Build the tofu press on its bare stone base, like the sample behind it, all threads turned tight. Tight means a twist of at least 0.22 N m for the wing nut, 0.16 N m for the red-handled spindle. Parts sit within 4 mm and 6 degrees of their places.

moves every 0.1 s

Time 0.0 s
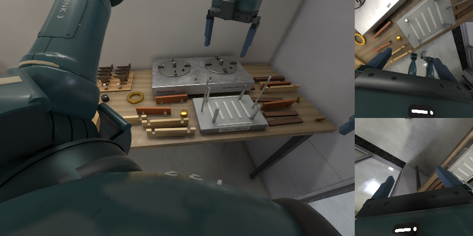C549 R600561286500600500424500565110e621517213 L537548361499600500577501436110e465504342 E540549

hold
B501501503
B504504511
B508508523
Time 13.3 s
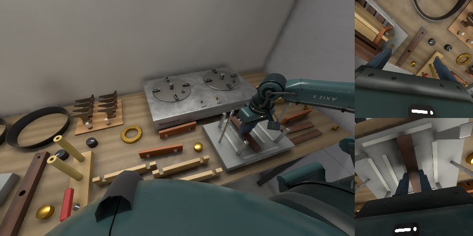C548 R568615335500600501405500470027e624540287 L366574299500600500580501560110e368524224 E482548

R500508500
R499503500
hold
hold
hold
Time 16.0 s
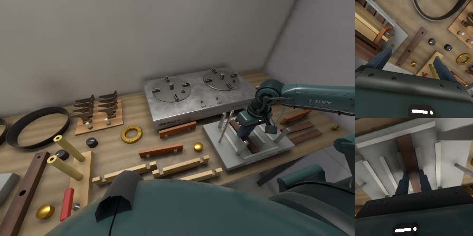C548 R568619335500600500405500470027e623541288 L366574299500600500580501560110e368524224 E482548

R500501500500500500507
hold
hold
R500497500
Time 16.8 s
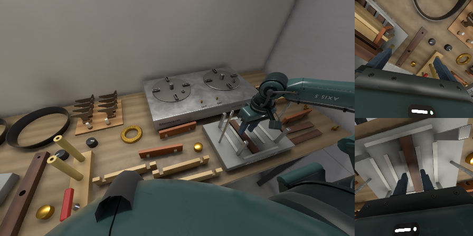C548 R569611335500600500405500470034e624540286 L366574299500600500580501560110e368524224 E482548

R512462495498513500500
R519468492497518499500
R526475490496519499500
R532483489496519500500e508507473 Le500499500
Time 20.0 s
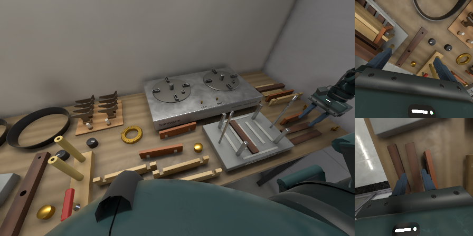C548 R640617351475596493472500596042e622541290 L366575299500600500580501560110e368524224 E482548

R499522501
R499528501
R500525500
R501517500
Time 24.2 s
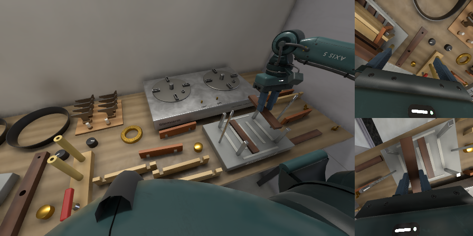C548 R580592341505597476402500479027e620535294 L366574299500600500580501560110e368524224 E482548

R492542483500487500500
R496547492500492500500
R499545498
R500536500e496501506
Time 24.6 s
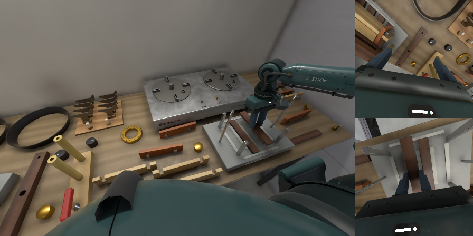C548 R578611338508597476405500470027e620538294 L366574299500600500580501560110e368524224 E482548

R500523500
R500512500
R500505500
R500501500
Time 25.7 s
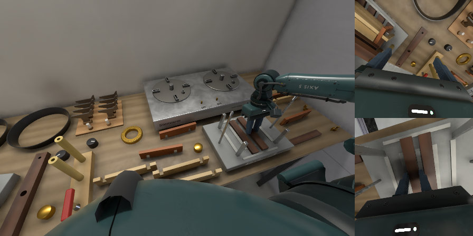C548 R578618338508597476405500470027e619539296 L366575299500600500580501560110e368524224 E482548

R500506500
R500504500
hold
R500501500500499501500
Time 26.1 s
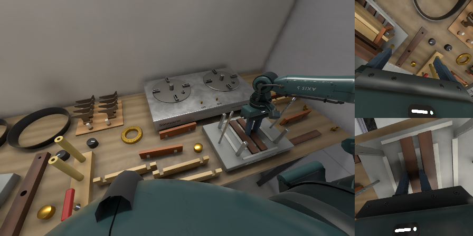C548 R578620338508597476405500470027e619540297 L366575299500600500580501560110e368524224 E482548

hold
hold
R500501500500500500510
R500501500500500500507
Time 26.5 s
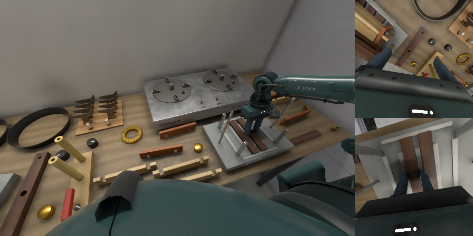C548 R578620338507597476405500470035e619540296 L366575299500600500580501560110e368524224 E482548

hold
hold
R500499500
R501494500
R501487500
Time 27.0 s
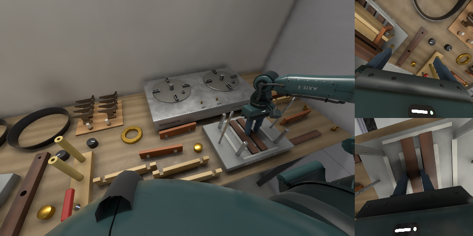C548 R578618338507597476405500470034e619540296 L366575299500600500580501560110e368524224 E482548

R501475499
R501465498500502500509
R505462496501509500500
R509466493502515500500
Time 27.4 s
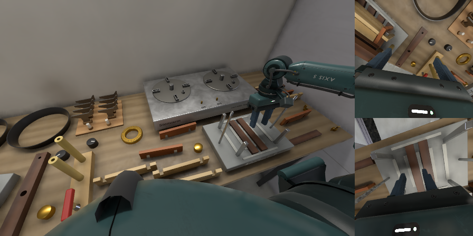C548 R580604337505597477402500478043e622538291 L367575299500600500580501560110e369524224 E482548

R516472488503518501500
R521478485503519501500e514509466
R525485482503519500500e512513463
R527492480503518499500e510515462
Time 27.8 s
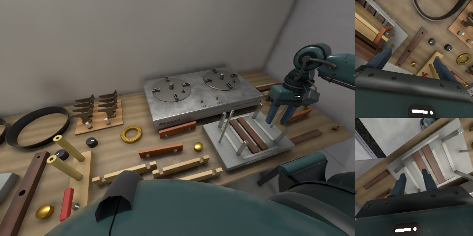C548 R589594330499598481400500505043e628540277 L366574299500600500580501560110e369523224 E482548

R528496479502518499500e509516460
R529498480502518500500
R530499482503518500500
R532498485503519499500
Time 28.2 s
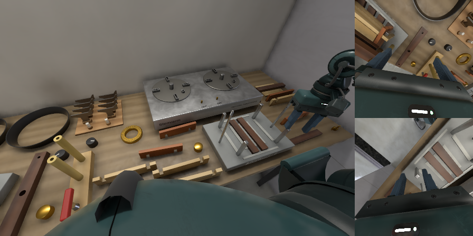C548 R602593322495599487405499532043e630547260 L366574299500600500580501560110e368524224 E482548

R534498491502519498500e501501474
R535498498502518498500
R535498505502518498500
R534498511503518498500
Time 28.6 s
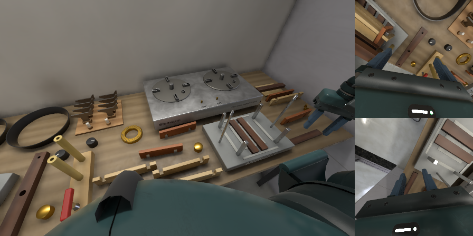C548 R617592322494599491418500557043e631548252 L366574299500600500580501560110e368524224 E482548

R533498517503519498500
R531498520502519498500e500500512
R530500521502518497500
R530503521502518497500
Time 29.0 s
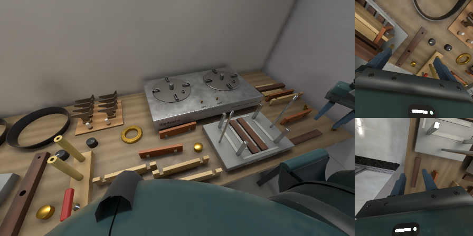C548 R630592330495600496436500577043e631547256 L366574299500600500580501560110e368524224 E482548

R530508520502518497500
R527515518502518497500
R522523514502518497500
R516529511502517497500
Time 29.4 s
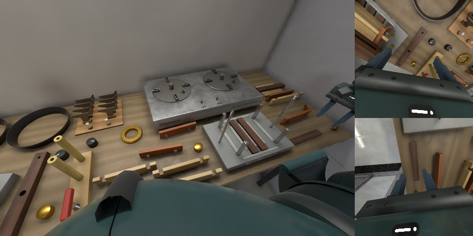C548 R641600337498600500459500591043e630545262 L366574299500600500580501560110e368524224 E482548

R509535506501512498500e499502506
R504537503501506499500
R501529501
R500519500
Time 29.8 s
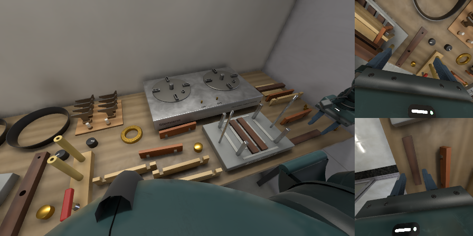C548 R642613339500600501467499594043e630545265 L366574299500600500580501560110e368524224 E482548

R499509500
R500504500
hold
hold
hold
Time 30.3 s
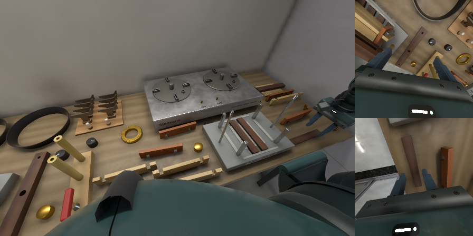C548 R642615339500600501467499594043e630545265 L366574299500600500580501560110e368524224 E482548

R500505500
R500512500499500499500
R500522500
R500528500
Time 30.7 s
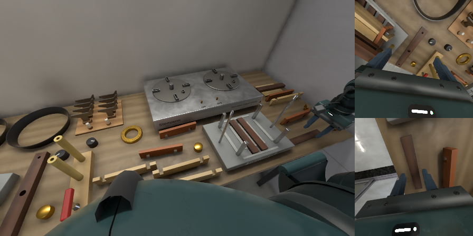C548 R642620339501600500467500594043e630544267 L366574299500600500580501560110e369524224 E482548

R500525500
R500516499
R500508500
hold
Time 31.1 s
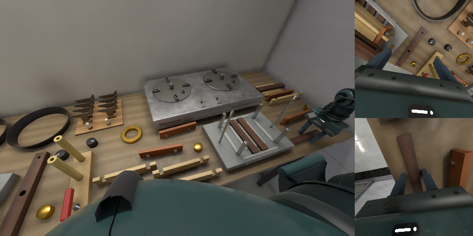C548 R642628339500600500467500594043e629543270 L366574299500600500580501560110e369524224 E482548

hold
R500499500500500500460
R500499500500500500460
R500500500500500500461
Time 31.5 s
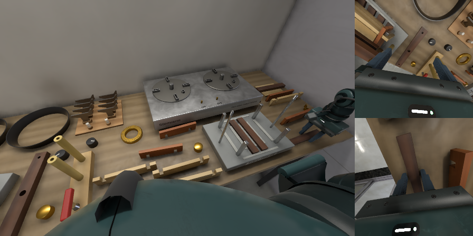C548 R642628339500600500467500594030e629543270 L366574299500600500580501560110e369524224 E482548

hold
hold
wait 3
R500495500
R500487500
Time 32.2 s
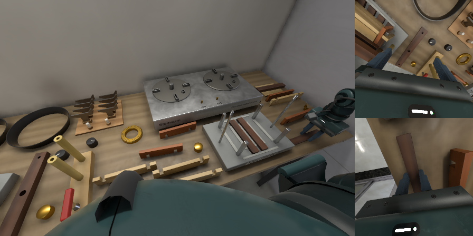C548 R642627339501600500467500594027e629543270 L366574299500600500580501560110e368524224 E482548

R500474500
R499464500
R497459498500504500500
R495459496500509500500e502503488
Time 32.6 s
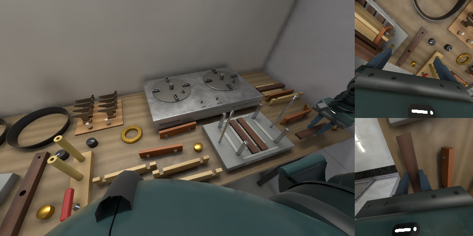C548 R642613338501600500469500595027e630543265 L366574299500600500580501560110e368524224 E482548

R492464494500514500500e501506486
R488469492500517500500
R484475488500518500500
R481479485499518500500
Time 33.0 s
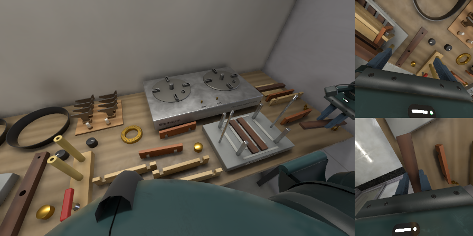C548 R637599335501600501492500600027e631545259 L366574299500600500580501560110e368524224 E482548

R478483484499518501500
R476487483500519501500
R475490481500519501500e499508483
R474492481500519500500
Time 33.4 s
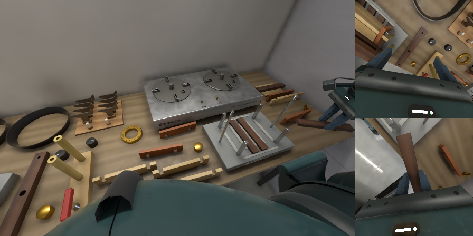C548 R628593327501600500519500598027e631547252 L366574299500600500580501560110e368524224 E482548

R474492482500519500500
R473491484499518501500
R472491491499518501500
R471490500500519500500
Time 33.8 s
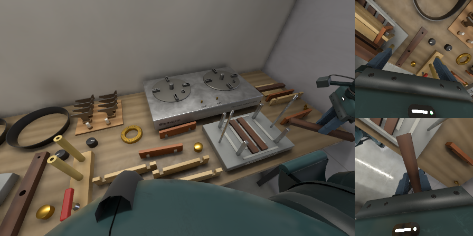C548 R616589321501600500545500589027e630548248 L366574299500600500580501560110e368524224 E482548

R472490509500519500500e502490516
R473491516500519500500
R475492520500518501500
R476492522500518500500
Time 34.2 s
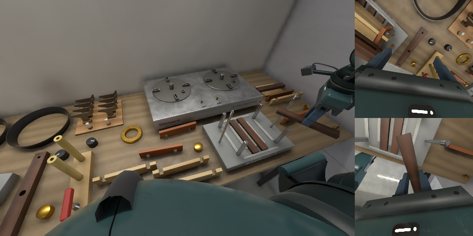C548 R604586326500600500567500574027e631544257 L366574299500600500580501560110e369524224 E482548

R477493522500519500500
R477496522500519500500
R477502522500519500500
R478510520501519500500
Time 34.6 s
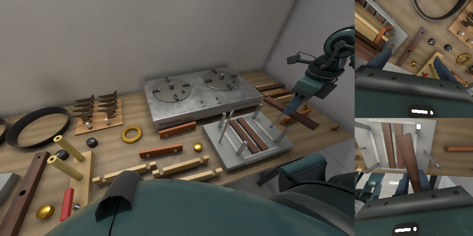C548 R594584336500600499585500552027e629541270 L366574299500600500580501560110e368524224 E482548

R483519516501518500500
R488527511500517501500
R493539507500512501500
R497547503
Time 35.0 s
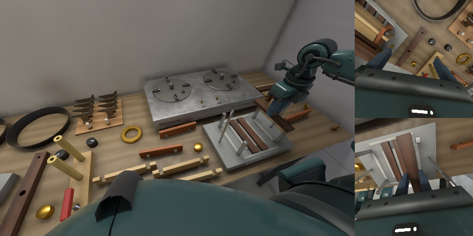C548 R588596341500600499595501531027e628540277 L366574299500600500580501560110e369524224 E482548

R499548501
R500542500
R501530500
R500518500
